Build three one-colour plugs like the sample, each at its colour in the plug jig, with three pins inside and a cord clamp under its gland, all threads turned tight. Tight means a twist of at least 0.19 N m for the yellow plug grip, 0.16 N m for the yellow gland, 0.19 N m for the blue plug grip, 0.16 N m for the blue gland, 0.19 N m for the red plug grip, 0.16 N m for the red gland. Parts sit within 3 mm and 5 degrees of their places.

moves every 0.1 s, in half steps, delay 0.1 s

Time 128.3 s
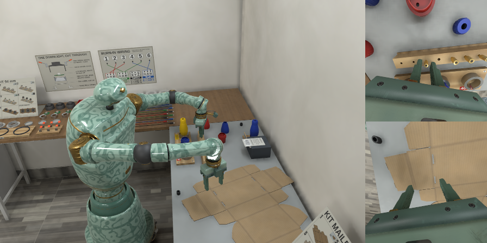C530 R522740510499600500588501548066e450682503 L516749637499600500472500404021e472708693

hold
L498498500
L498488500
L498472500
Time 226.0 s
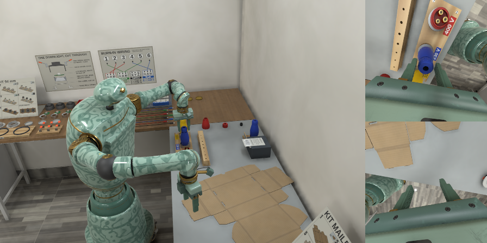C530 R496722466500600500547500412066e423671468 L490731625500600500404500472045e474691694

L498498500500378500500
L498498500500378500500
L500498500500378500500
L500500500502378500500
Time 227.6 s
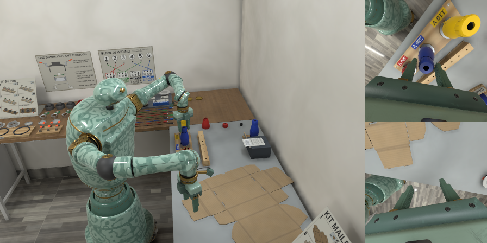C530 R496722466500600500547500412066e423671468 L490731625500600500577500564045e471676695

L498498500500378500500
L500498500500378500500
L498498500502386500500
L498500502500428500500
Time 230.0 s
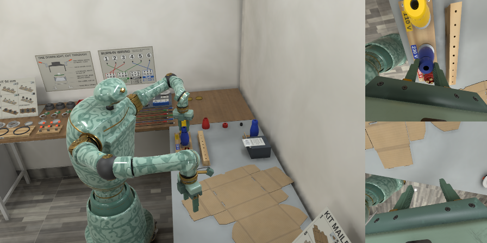C530 R496722466500600500547500412066e423671468 L490731625500600500591500459034e472680695

L496500501498622502500e502514500
L496500499498622500500
L496500499500624500500
L498500500500622502500
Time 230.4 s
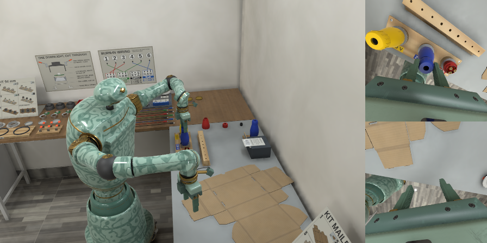C530 R496722466500600500547500412066e423671468 L490731625501600500526500403034e472683695

L498500500500622502500
L498500500500624502500
L498500500500624502500e504512497
L498500500500620502500
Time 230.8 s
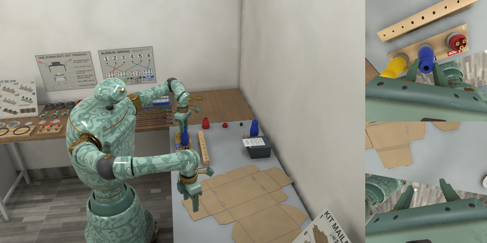C530 R496722466500600500547500412066e423671468 L490731625500600500441500419034e473687694

L498500500498622500500
L498500500498612500500
L498500500500574500500
hold
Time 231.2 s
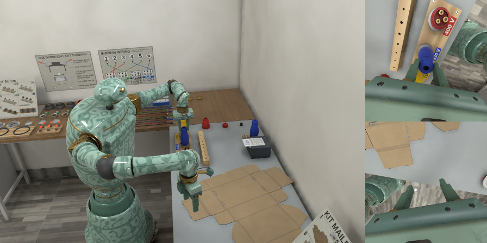C530 R496722466500600500547500412066e423671468 L490731625500600500401500488034e474691694

hold
hold
L498500500500500502510
hold
L500500500500500500500
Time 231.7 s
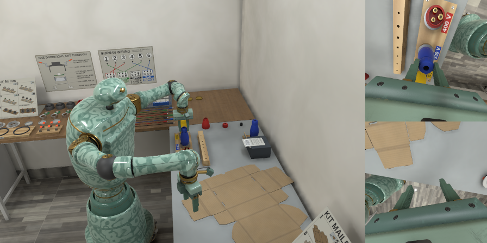C530 R496722466500600500547500412066e423671468 L490731625500600500400500494044e474691694

hold
L498498500500474500500
L498498500500426500500
L498498500500390500500
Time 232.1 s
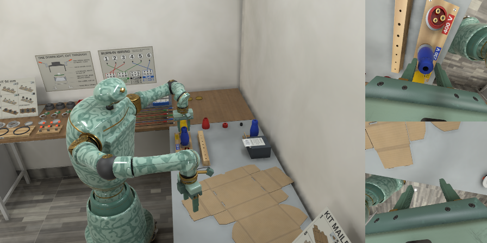C530 R496722466500600500547500412066e423671468 L489732625500600500402500480044e474691694

L500498502500380500500
L500498502502378500500
L498498500502380500500
L498498498502380500500
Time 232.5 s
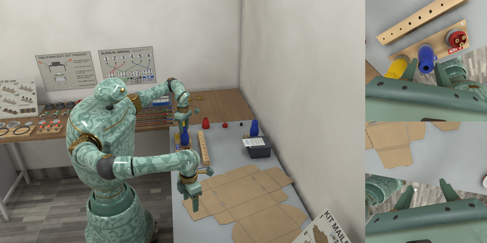C530 R496722466500600500547500412066e423671468 L490731625499600500452500412044e473687694

L498500500502378500500
L500500500500378498500
L500498502500380498500e493478505
L498498500500378500500
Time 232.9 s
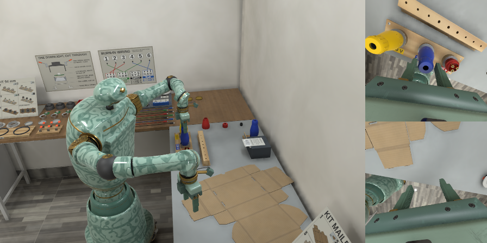C530 R496722466500600500547500412066e423671468 L490732625500600500538500407044e473684695

L498498500502378500500
L498500500502380500500
L500500500500378500500
L500498500500378500500
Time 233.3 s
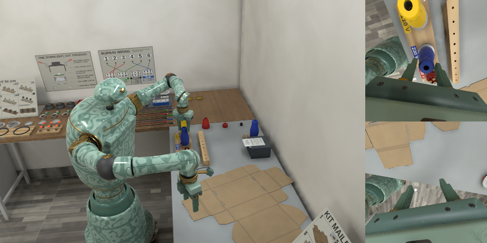C530 R496722466500600500547500412066e423671468 L489732625500600500596500470044e472680695

L500498500500378500500
L498498500500376500500
L498498502500378500500e492474499
L498498502500378500500
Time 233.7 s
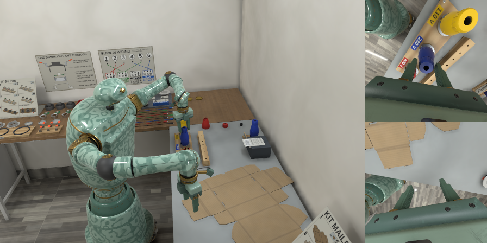C530 R496722466500600500547500412066e423671468 L490731625500600500583500556044e471677695

L498498500500380500500
L498500500502378500500
L500500500502378500500
L500498500500406500500
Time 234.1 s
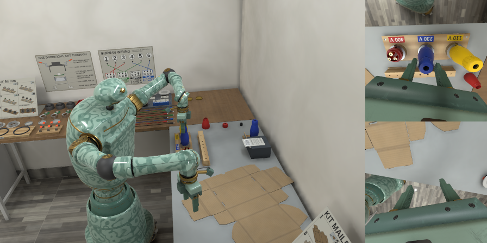C530 R496722466500600500547500412066e423671468 L489732625500600500509500600044e470672694

L498498500500452500500
hold
hold
hold
L500500500500500500460
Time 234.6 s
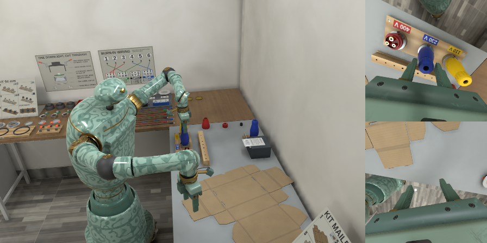C530 R496722466500600500547500412066e423671468 L489731625500600500477500597044e470669694

L500500500500500500460
L500500500500500500490
L500500500500500498490
L498500500500526498490
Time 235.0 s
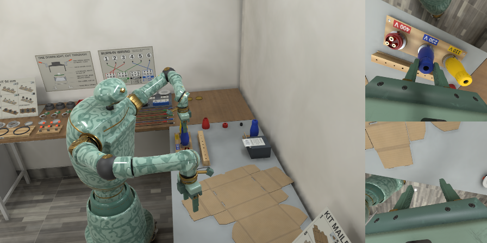C530 R496722466500600500547500412066e423671468 L490731625500600500477500597035e470669694

L498500500498570500500
L500500500498604500500
L500500500498616500500
L498500500500618500500
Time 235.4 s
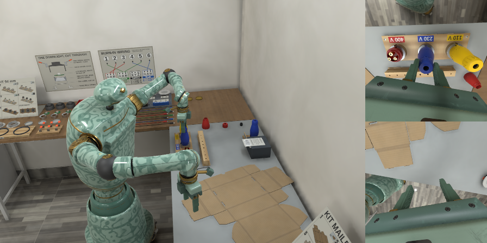C530 R496722466500600500547500412066e423671468 L490731625500600500530500595035e470672694

L498500498500616500500
L498500498498616502500
L498500500498618502500
L498500498498618502500e502514502
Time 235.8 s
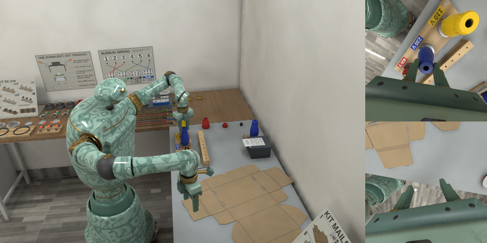C530 R496722466500600500547500412066e423671468 L490732625500600500592500540035e471676695

L498500498498616502500
L498500498498616502500
L496500499498616502500
L496500499498616502500
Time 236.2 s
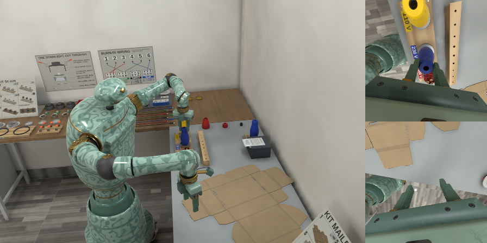C530 R496722466500600500547500412066e423671468 L490732625500600500591500458035e472680695

L496500499498616502500
L496500501498618502500
L496500501498616502500e502510498
L496500501500616502500
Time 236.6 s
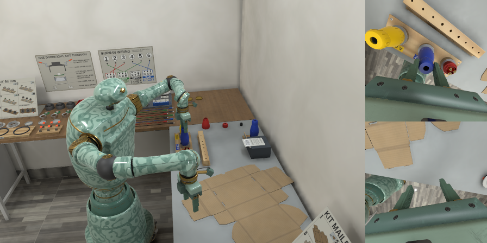C530 R496722466500600500547500412066e423671468 L490732625500600500529500404035e473684695

L498500500500618500500
L498500500500618502500
L498500500500616502500
L498500500500608500500
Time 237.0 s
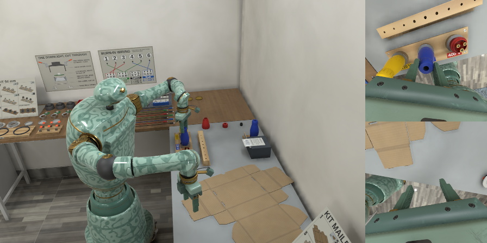C530 R496722466500600500547500412066e423671468 L490732625500600500448500415035e473686695

L498500500500596500500
L498500500500580500500
L499500496498570500500
L498500498498560500500
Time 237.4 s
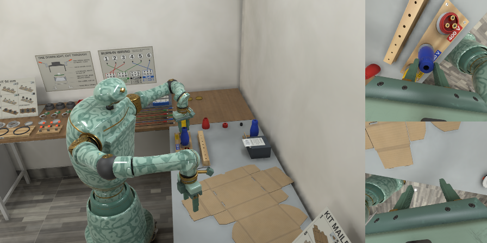C530 R496722466500600500547500412066e423671468 L490732625500600501407501462036e474690694

L498500498498552500500
L498500500500536502500
hold
L498500500500508500500
